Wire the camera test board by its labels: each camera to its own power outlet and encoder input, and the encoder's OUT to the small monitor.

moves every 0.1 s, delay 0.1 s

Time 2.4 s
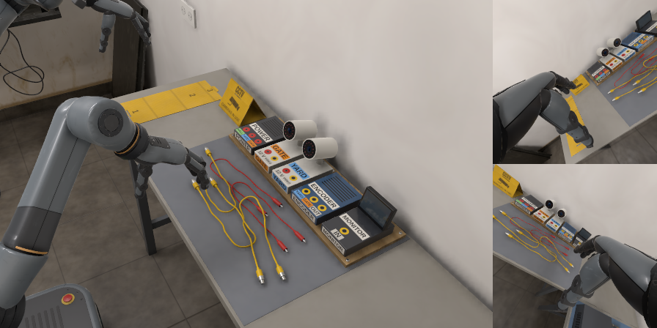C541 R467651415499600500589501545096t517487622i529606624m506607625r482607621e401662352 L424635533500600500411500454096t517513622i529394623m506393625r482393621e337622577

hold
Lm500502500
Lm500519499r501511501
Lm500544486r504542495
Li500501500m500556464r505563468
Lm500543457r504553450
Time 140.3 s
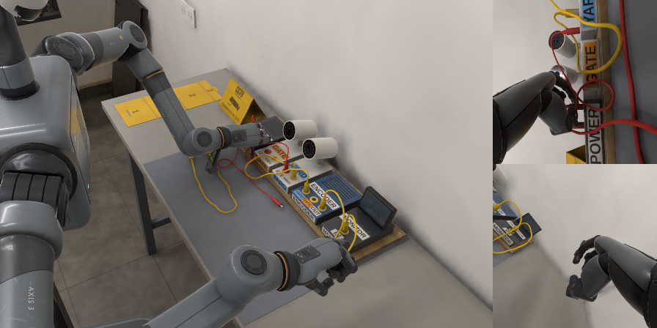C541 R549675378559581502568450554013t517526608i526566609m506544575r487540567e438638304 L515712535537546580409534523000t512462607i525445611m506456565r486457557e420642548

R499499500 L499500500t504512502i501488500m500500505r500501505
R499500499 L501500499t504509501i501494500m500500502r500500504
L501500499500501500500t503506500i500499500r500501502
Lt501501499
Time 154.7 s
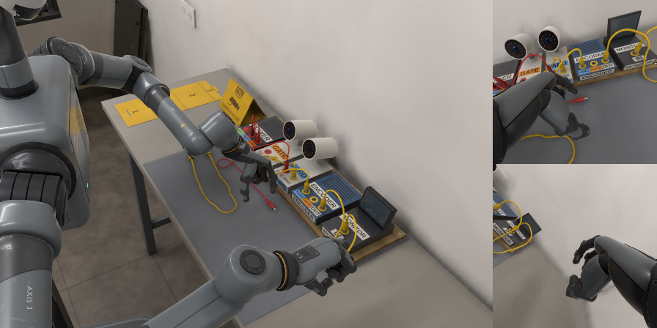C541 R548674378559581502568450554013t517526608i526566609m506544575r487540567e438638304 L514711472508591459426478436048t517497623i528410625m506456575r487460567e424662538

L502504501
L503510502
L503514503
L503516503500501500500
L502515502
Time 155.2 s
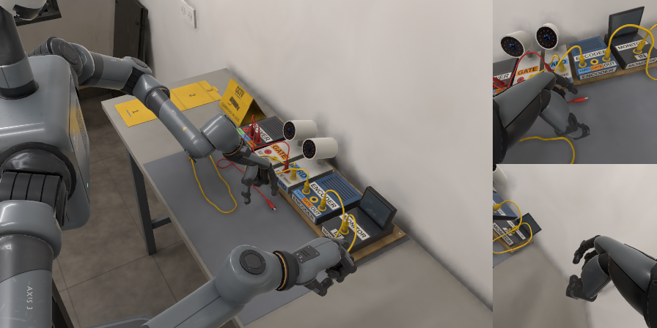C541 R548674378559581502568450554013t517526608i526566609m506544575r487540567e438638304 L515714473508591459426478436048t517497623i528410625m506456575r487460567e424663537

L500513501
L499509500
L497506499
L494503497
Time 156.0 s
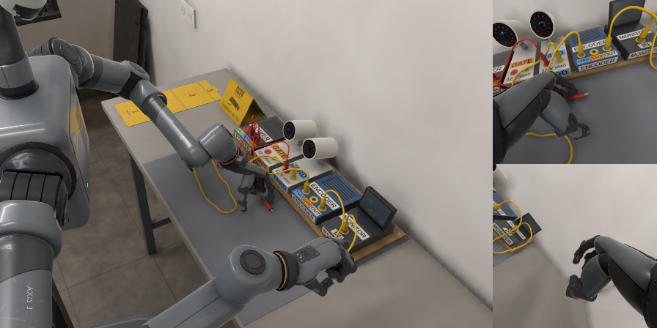C541 R548674378559581502568450554013t517526608i526566609m506544575r487540567e438638304 L512721472508591459425478437048t517497623i528410625m506456575r487460567e422666536

L499492500t500499499i500503497
L501491500t500494494i500508490
L501492500t500488485i499512485
L502494501500500499500t500489486i499510487
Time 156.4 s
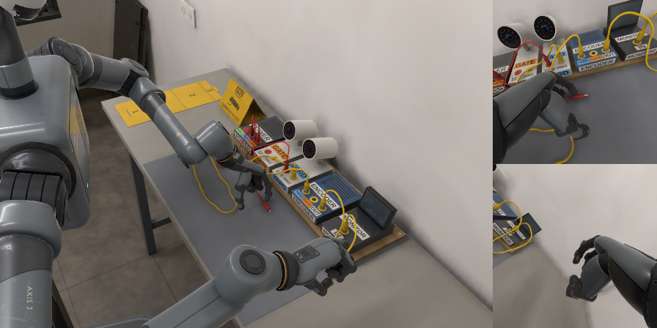C541 R548674378559581502568450554013t517526608i526566609m506544575r487540567e438638304 L511718471508591459425478437046t517497623i527412624m506456575r487460567e421664537

L503496502501500498500t500491490i499510493
L505499502502500497500t500490496i499510498
L506502502502500496500i500505500
L506504503502500495500t500496500i500505500
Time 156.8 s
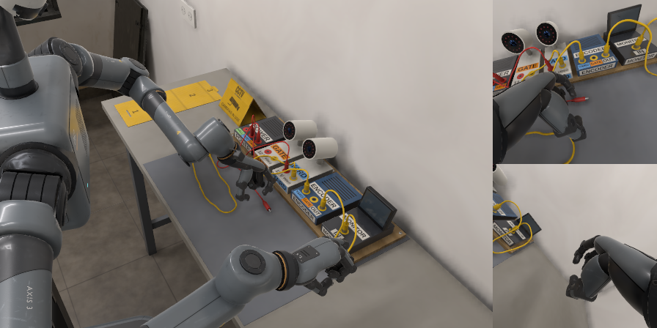C541 R548674378559581502568450554013t517526608i526566609m506544575r487540567e438638304 L512716472510591460425481437023t517482608i526428609m506456575r487460567e422664537

L506505503502500495500i500503500
L507505503502500495500t500500501
L507504503502500495500t500498500
L505503502
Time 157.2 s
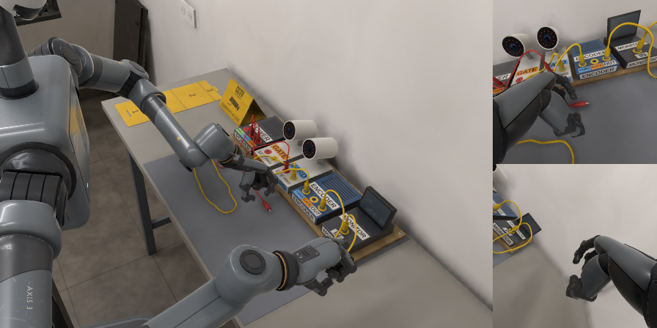C541 R548674378559581502568450554013t517526608i526566609m506544575r487540567e438638304 L515718473517591463424488436016t517477608i526433609m506456575r487460567e421666537

L503502502501500498500t500497498i499504498m500500499r500500499
Lt500498500i500501500
L501501501500500499500t500496499i500504499
Lt500499501i500498501
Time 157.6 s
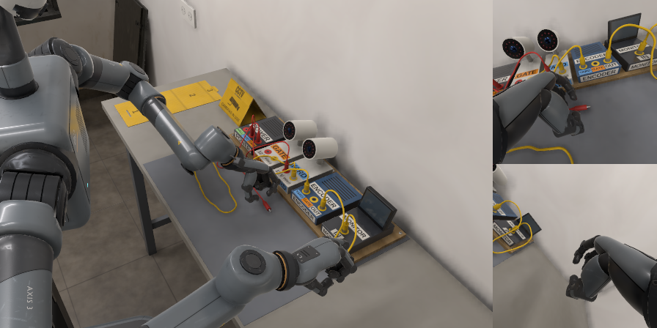C541 R548674378559581502568450554013t517526608i526566609m506544575r487540567e438638304 L517719474520591465423492436012t517475607i526435608m506456575r487460567e421666536

hold
Lt500501500m500500501
hold
hold
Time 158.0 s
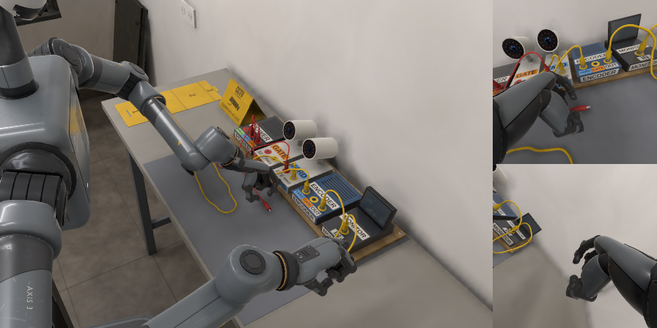C541 R548674378559581502568450554013t517526608i526566609m506544575r487540567e438638304 L517719474520591465423492436011t517473608i526434609m506456575r487460566e421666536

L501503501500501499500
L502507501500503499500
L503511502500504500500
L504514502500505500500
L503514501500504500500e502499499
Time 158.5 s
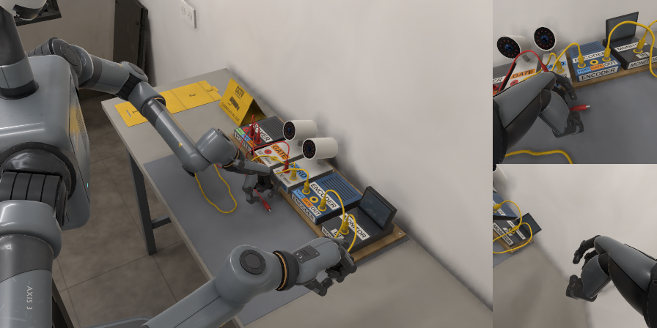C541 R548674378559581502568450554013t517526608i526566609m506544575r487540567e438638304 L518721475520591464421493439012t517473607i526434609m506456575r487460566e420667536

L502513500500502500500
L501508500
L500506500
hold
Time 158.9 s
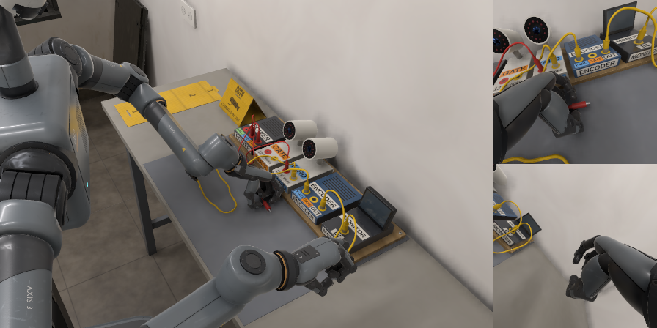C541 R548674378559581502568450554013t517526608i526566609m506544575r487540567e438638304 L519727475518591463419493442012t517473607i526434609m506456575r487460566e421667535

hold
Lt500498500i500503500
Lt500495500i500505500
hold
Li500505500
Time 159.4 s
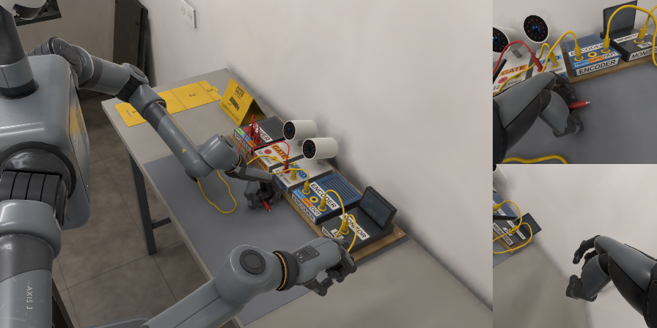C541 R548674378559581502568450554013t517526608i526566609m506544575r487540567e438638304 L519727475518591463419493442010t517473607i526435609m506456575r487460566e421667535

Li500505500
Li500505500
Lt500498501i500505500
Lt500497501i500505500
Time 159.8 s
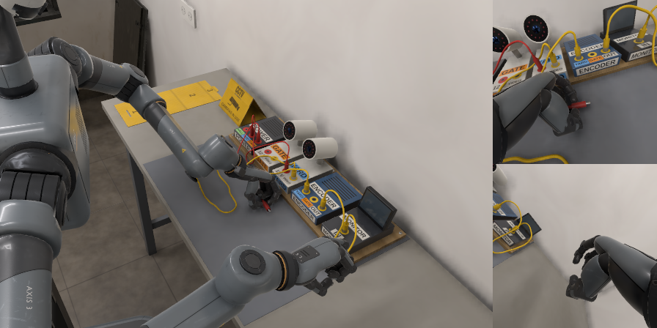C541 R548674378559581502568450554013t517526608i526566609m506544575r487540567e438638304 L519727475518591463419493442003t518469607i525442609m506456575r487460566e421667535

Lt500499501i500499500
R500500500 Lt501496498i500504497m500500498r500500499
Lt501490494i499509493m500500497r500500497
Lt502486492i499514491
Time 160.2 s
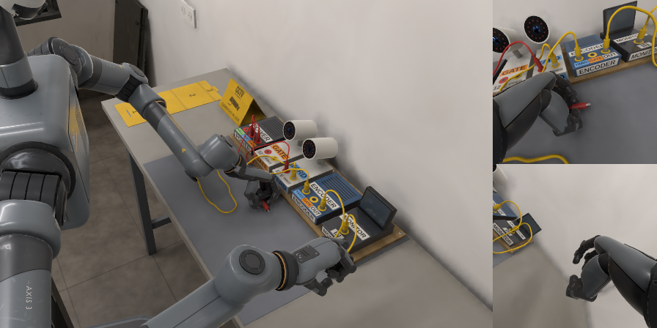C541 R548674378559581502568450554013t517526608i526566609m506544575r487540567e438638304 L519727475518591463419493442001t518468608i525444609m506456575r487460566e421667535

Lt501489495i499511494m500500497r500500497
Lt501492497i499508496m500500497r500500497
Lt501494498i500506497m500500497
Lm500500497r500500497
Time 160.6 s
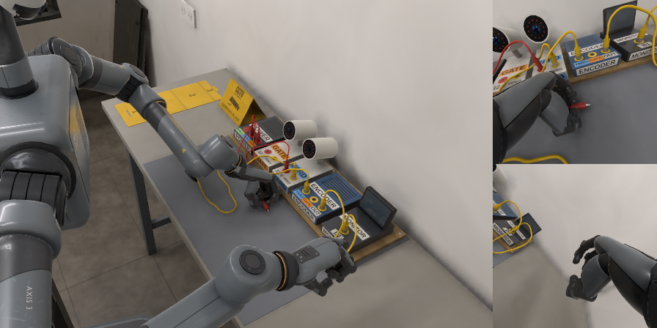C541 R548674378559581502568450554013t517526608i526566609m506544575r487540567e438638304 L519727475518591463419493442000t517467607i525445608m506456572r487460563e421667535

Lm500500497r500500497
Lt501492497i499508496m500500497
L499498500t501493497i499507496m500500497r500499498
L500495500m500500497r500499498
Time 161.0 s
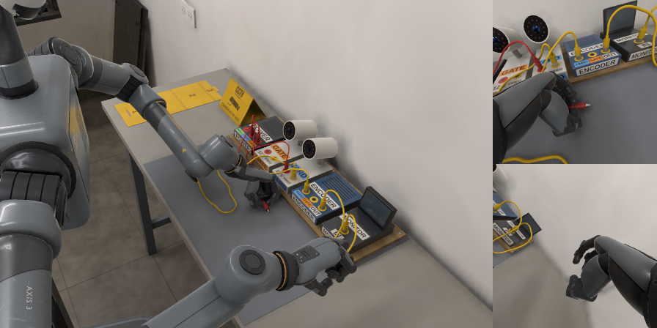C541 R548674378559581502568450554013t517526608i526566609m506544575r487540567e438638304 L519727475518591463419493442000t517467607i525445608m506456567r487460559e421667535

L500488500t502494498i500506497m500500497
L500481501m500499498r500499499
L500475503503502499500
L500472505506503499500t502494497r500498499
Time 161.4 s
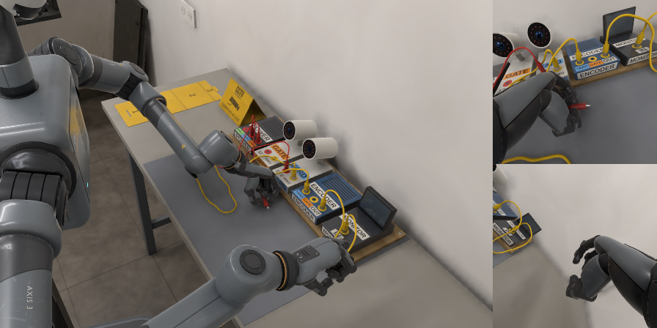C541 R548674378559581502568450554013t517526608i526566609m506544575r487540567e438638304 L519723475518591463419493442000t517467607i525445609m506456564r487459557e421666536

L501473510511506498500e506482510
L500478516516509496500e505479512
L500483521522512495500
L500487524526514494500
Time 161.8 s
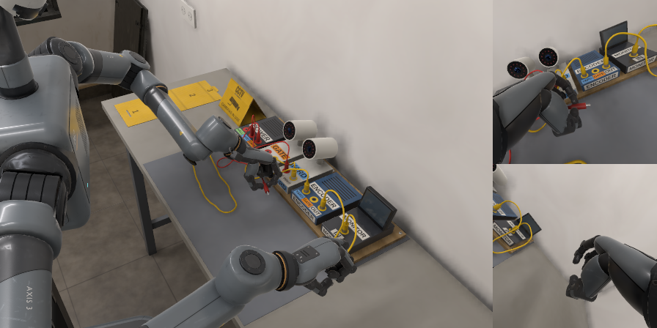C541 R548674378559581502568450554013t517526608i526566609m506544575r487540567e438638304 L519712480519595476414504449000t517467607i525445609m506455563r486457556e422659541

L500489525528515494500
L499491526528515494500t502493497i500507496
L499491527528515493500t502494497i500506497
L499491526528515493500t502493497i500507496e493482510
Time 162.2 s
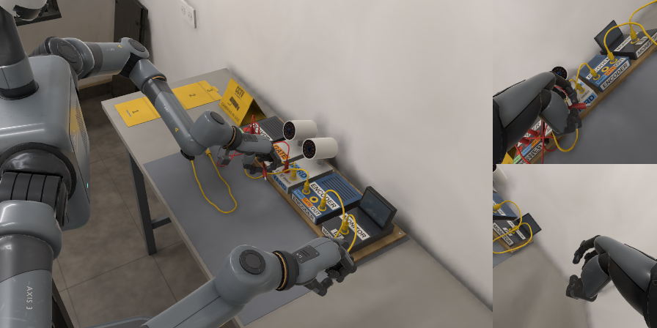C541 R548674378559581502568450554013t517526608i526566609m506544575r487540567e438638304 L519707492525596511407527475000t517467607i525445609m506455563r486457556e421652545

L499491526528515494500t502494497i500506497
L499491526528515494500
L500492526527514494500t502493497
L501493527526514494500t502494497
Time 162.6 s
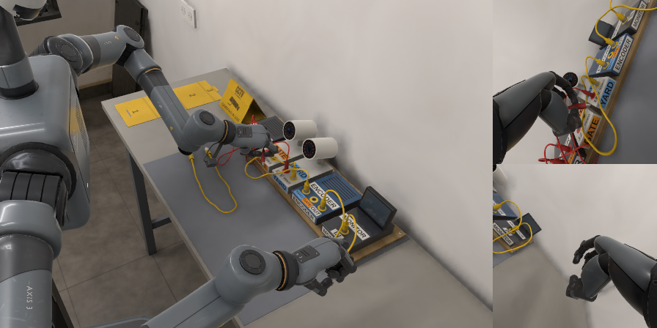C541 R548674378559581502568450554013t517526608i526566609m506544575r487540567e438638304 L518702504539582542408538510000t517467607i525446609m506455563r486457556e418645549

L503495527522512495500
L506498527517510496500e492488505
L509500525511506497500e496491503
L510502522506503498500e498494502
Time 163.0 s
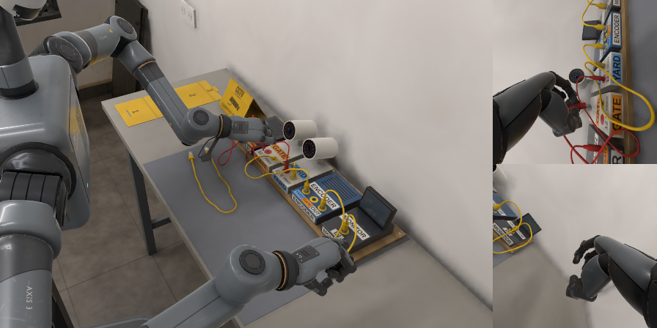C541 R548674378559581502568450554013t517526608i526566609m506544575r487540567e438638304 L520699516553562558415536539000t517467607i525446609m506455563r486457556e413639551

L508502515
L505502509
L503501504
L501500502
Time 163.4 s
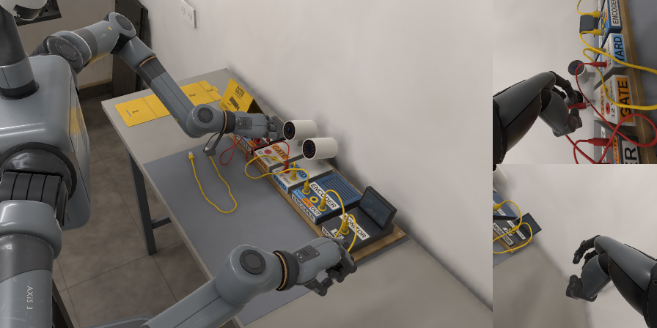C541 R548674378559581502568450554013t517526608i526566609m506544575r487540567e438638304 L523700523555558560417535543000t517467607i525446609m506455563r486457556e413638552

hold
hold
L501500500
hold
L500500500
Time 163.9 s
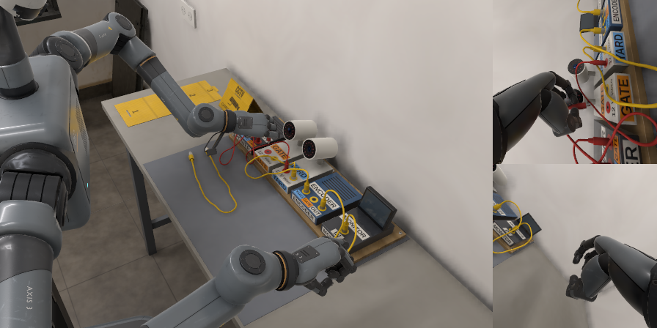C541 R548674378559581502568450554013t517526608i526566609m506544575r487540567e438638304 L524700524555558560417535543000t517467607i525446609m506455563r486457556e413638552

hold
L499501500
L499505500501500502500
L499511499502500504500
L500516499502500505500
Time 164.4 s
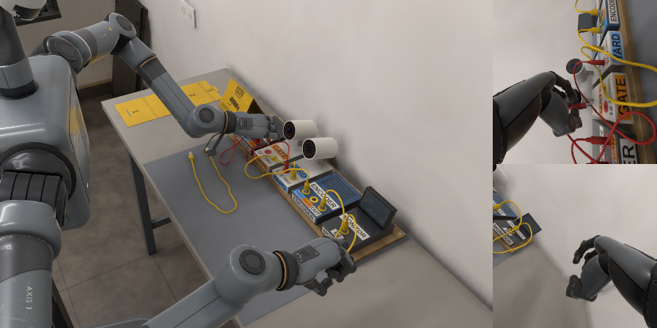C541 R548674378559581502568450554013t517526608i526566609m506544575r487540567e438638304 L523701524555558560416534543000t517467607i525446609m506455563r486457556e413638552

L500518500502500505500
L500514500
L501509501501500502500
L502505502500500501500
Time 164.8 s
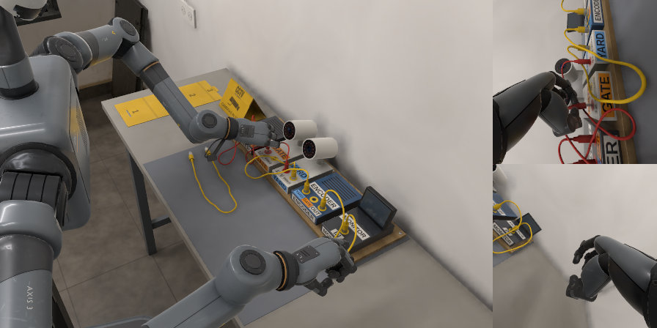C541 R548674378559581502568450554013t517526608i526566609m506544575r487540567e438638304 L523707524551560562414528544000t517467607i525446609m506455563r486457556e415641550

L503502502
L502501502
L502502501
L500502499502500498500
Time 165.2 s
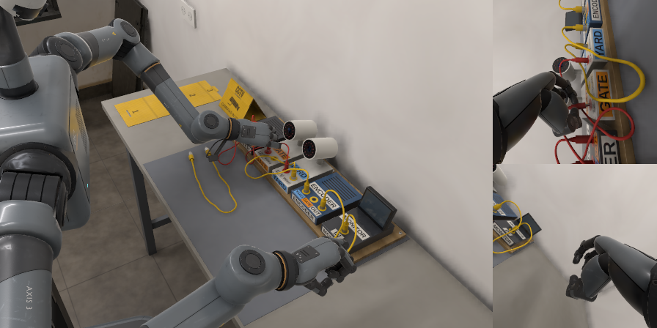C541 R548674378559581502568450554013t517526608i526566609m506544575r487540567e438638304 L524709524550560562414527544000t517467607i525446609m506455563r486457556e416642550

L498502497505500497500t502493497
L497502496506500496500t502491496i500508496
L496503495506500496500t502490495i499509494
L496503495506500496500t503488494i499510493
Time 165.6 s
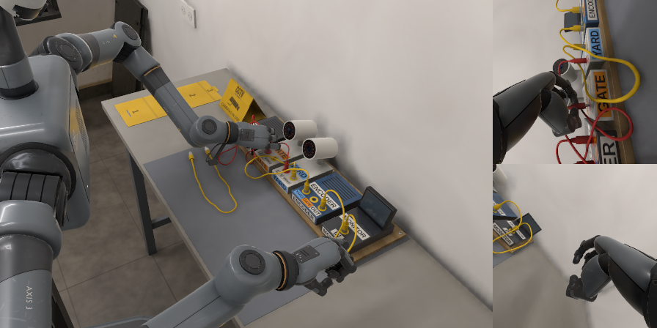C541 R548674378559581502568450554013t517526608i526566609m506544575r487540567e438638304 L524709524553553566415528545000t517467607i525446609m506455563r486457556e416644549

L497503496505500496500t503487494i499512493
Lt504486493i499513492
L499503499501500499500
Lt505485493i499515491
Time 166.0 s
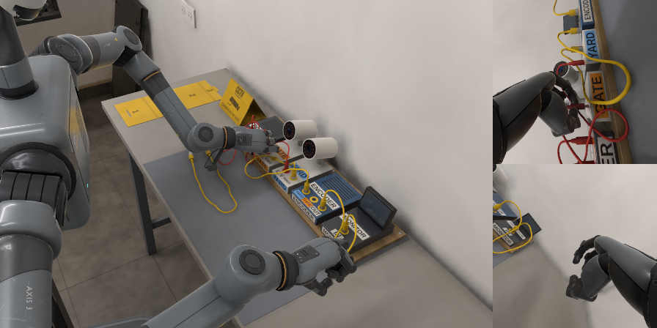C541 R548674378559581502568450554013t517526608i526566609m506544575r487540567e438638304 L523709522555547569417529547000t515466607i525446609m506455563r486457556e417646549

hold
hold
hold
hold
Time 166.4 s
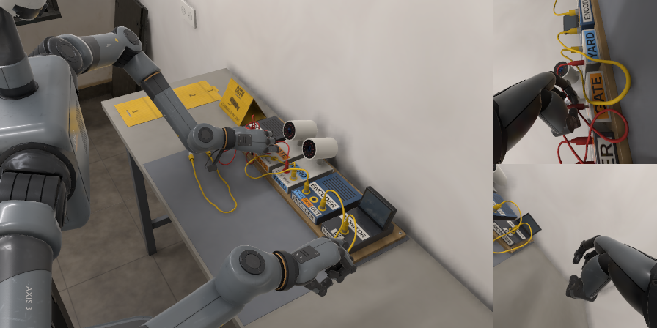C541 R548674378559581502568450554013t517526608i526566609m506544575r487540567e438638304 L523709522555547569417529547000t515466607i525446610m506455563r486457556e417646548

hold
hold
hold
L499503500
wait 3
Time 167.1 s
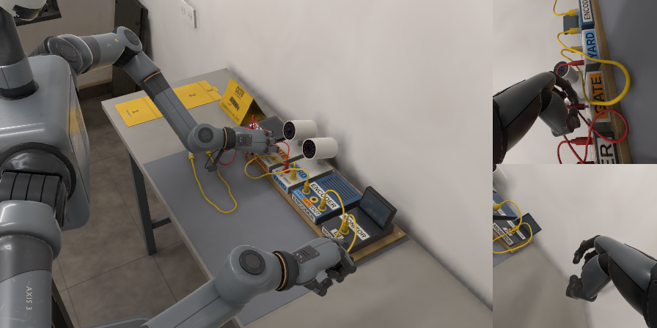C541 R548674378559581502568450554013t517526608i526566609m506544575r487540567e438638304 L523709522555547569417529547000t515466607i525446610m506455563r486457556e417646548

L499504500t507485492i499515489
Le504498499
hold
hold
hold
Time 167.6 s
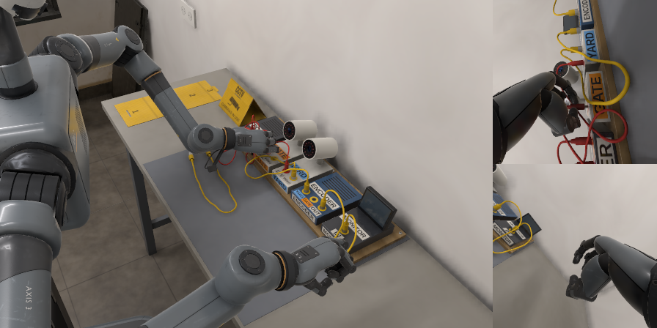C541 R548674378559581502568450554013t517526608i526566609m506544575r487540567e438638304 L523709522555547569417529547000t515466607i525446610m506455563r486457556e418646548

hold
hold
L498503500t507482490i499517487
L497504501t508477486i498522483
L497506502i498522482
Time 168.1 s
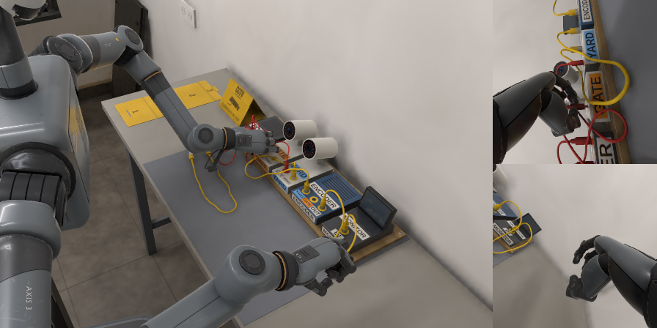C541 R548674378559581502568450554013t517526608i526566609m506544575r487540567e438638304 L523709522555547569417529547000t515466607i525446610m506455563r486457556e418646548

L497508502t508476485
L496510502i498523481
L496512503t506476486i498524481
L496513503
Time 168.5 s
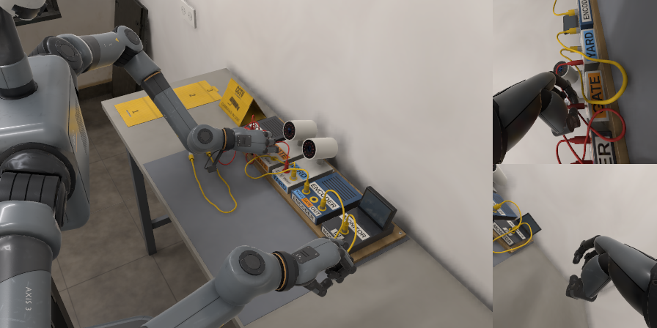C541 R548674378559581502568450554013t517526608i526566609m506544575r487540567e438638304 L523710523556546569417530547000t515465607i525445610m506455563r486457556e417646548

L496514504
L495514505
L493514505
R500500503 L493514506
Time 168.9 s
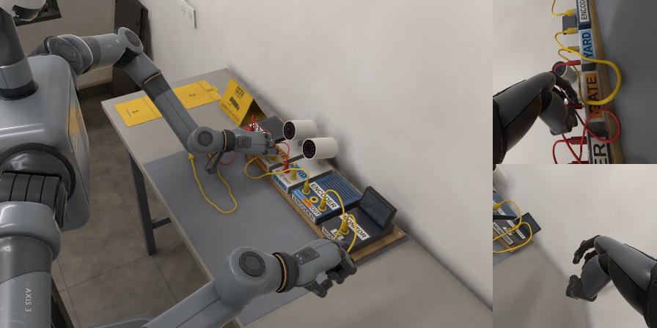C541 R548674377559581502568450554013t517526608i526566609m506544575r487540567e437638304 L523711523556546569417530547000t512462606i525445610m506455563r486457556e417647548

Lt510479487i498526480
R501499503
R501499503 L494513505501499503500
hold
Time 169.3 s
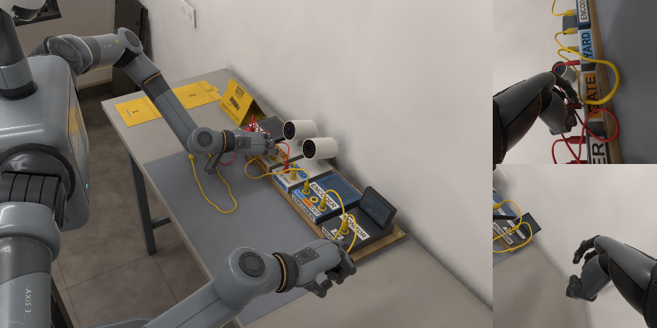C541 R548675377559581502568450554013t517526608i526566609m506544575r487540567e438638304 L523712523556546569417531547000t511461606i525445611m506455563r486457556e417647548

hold
L495508504t510481488i498526480
L496504503t510483490i498524483
R500499502 L497502502t509484491i498523484
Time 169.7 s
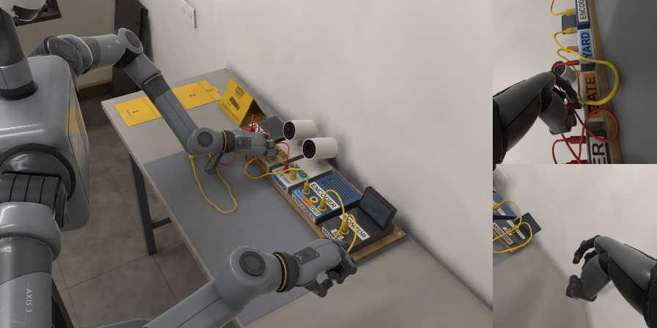C541 R548675377559581502568450554013t517526608i526566609m506544575r487540567e438638304 L523712523555546569417530546000t511460606i525444611m506455563r486457556e417647548

R499499501 L498501502t509484491i498522484
L498501502t508490494i499515489m500501502r500501502
Lt506502500i500501495m500500506r500501505
Lt504511502i501491498m500501510r500503508
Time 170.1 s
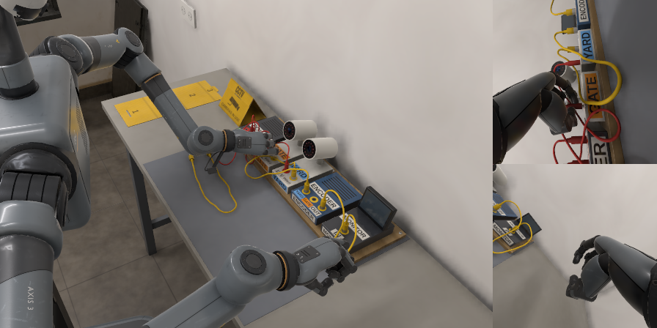C541 R549675378559581502568450554013t517526608i526566609m506544575r487540567e438638304 L523711522555547569416529546000t511461607i525445611m506455564r486457556e417647548

Lt504512502i501489498m500500509r500501506
R500500499 L499501500500501500500t503512502i501489500r500501505
Lt502505499i500495500r500501504
Lt501501499i500499500m500500501
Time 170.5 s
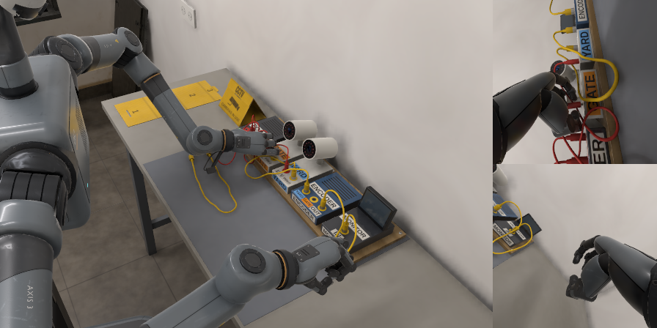C541 R548674378559581502567450554013t517526608i526566609m506544575r487540567e438638304 L522712523555547569416528547011t516473608i526434608m506456574r487459564e417647548

L501499499r500500501
L501497500498500500500t500499500
L502495501496500499500
R500500501 L502494503495500499500
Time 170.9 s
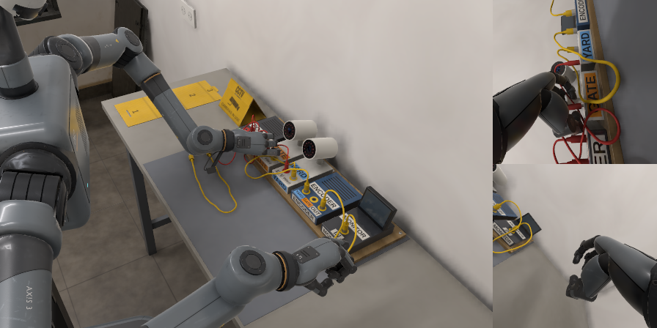C541 R548674378559581502568450554013t517526608i526566609m506544575r487540567e437638304 L523711523555548569416529547013t517474607i526433608m506456575r487460567e417647548

L501494502496500500500
L501496501498500500500
hold
L500500500
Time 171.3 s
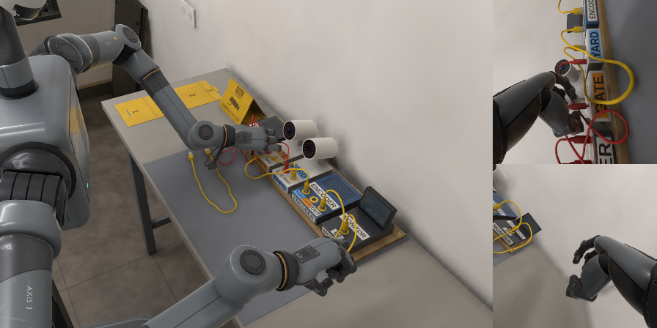C541 R548674378559581502568450554013t517526608i526566609m506544575r487540567e438638304 L523709523555551566417532545012t517474608i526433608m506456575r487460566e416645549

Lt500498500i500502500
Lt500496500i500504500
Li500504500
Lt500497500i500504500
Lt500498500i500504500
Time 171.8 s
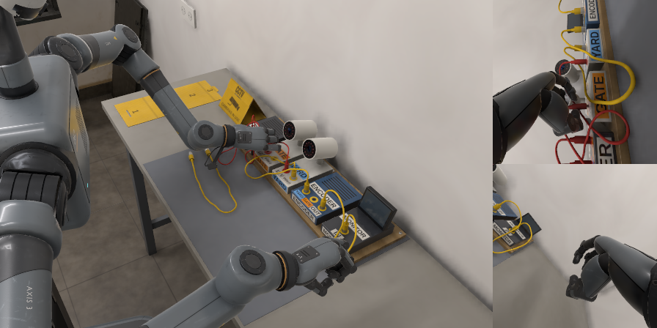C541 R548674378559581502568450554013t517526608i526566609m506544575r487540567e438638304 L523709523555551566417532545007t517470608i525437608m506456575r487460566e416645549

Li500504500
Lt500498500i500504501
Lt500498500i500504501
Lt500497500i500505500
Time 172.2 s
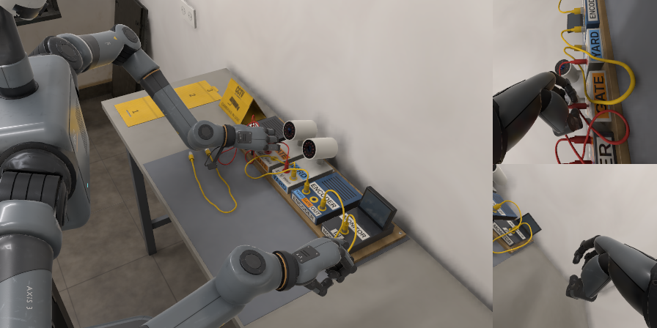C541 R548674378559581502568450554013t517526608i526566609m506544575r487540567e438638304 L523709523555551566417532545003t518468608i525442609m506456575r487460566e416645549

Lt500496500i500506500
Lt500498499i500503498
Lt501492496i499507495m500500497r500500498
Lt502487493i499512491r500500497
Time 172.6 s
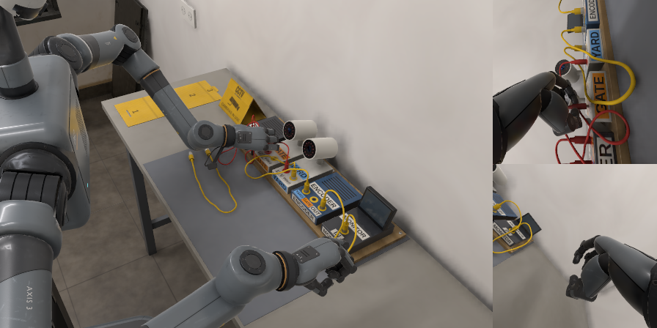C541 R548674378559581502568450554013t517526608i526566609m506544575r487540567e438638304 L523709523555551566417532545000t517467608i525445610m506456575r487460566e416645549

Lt502486492i499512491m500500497
Lt503485493i499514492m500500497r500500497
Lm500500497r500500497
Lt502489495i499510494m500500497
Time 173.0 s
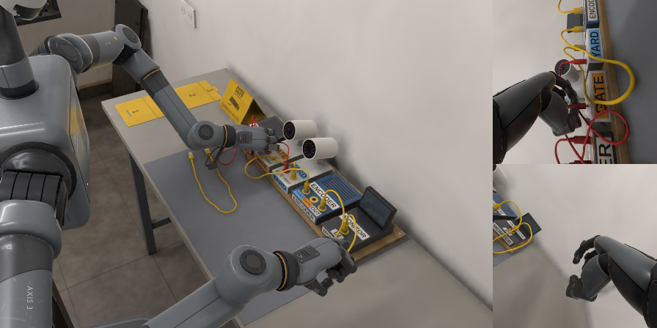C541 R548674378559581502568450554013t517526608i526566609m506544575r487540567e438638304 L523709523555551566417532545000t517466607i525445608m506456571r487460563e416645549

Lt502494497i500506496m500500497r500500497
Lm500500497
Lt502492496i499508495m500500497r500499497
L499500500t502488494i499512493m500500497
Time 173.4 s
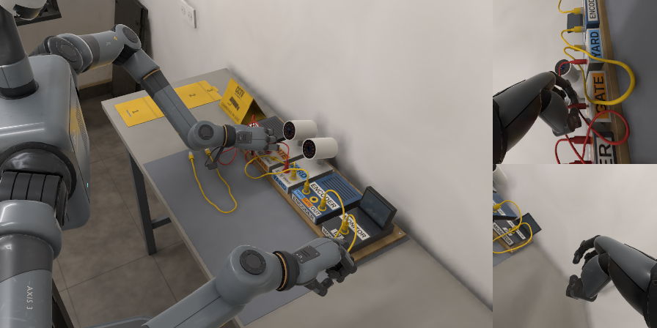C541 R548674378559581502568450554013t517526608i526566609m506544575r487540567e438638304 L523709523555551566417532545000t517466607i525445609m506456567r487459560e416645549

L498501500t503486493i499513492m500500497r500499498
L498503500t503485493i499514492m500499498r500499498
L497505501t504484492i499515490
L497508502t504482490i499518488r500499499
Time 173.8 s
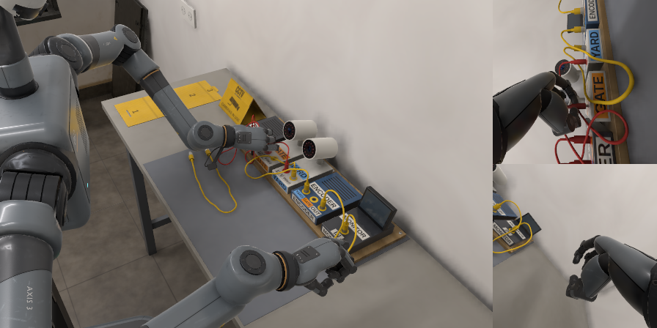C541 R548674378559581502568450554013t517526608i526566609m506544575r487540567e438638304 L523709523556550566417533545000t516465607i525445609m506455564r487458557e416645549

L497510503t505480488i498520485
L497511503t506478487i498522483
L496513504t507476485i498524480
L495514504t508476485i498526479
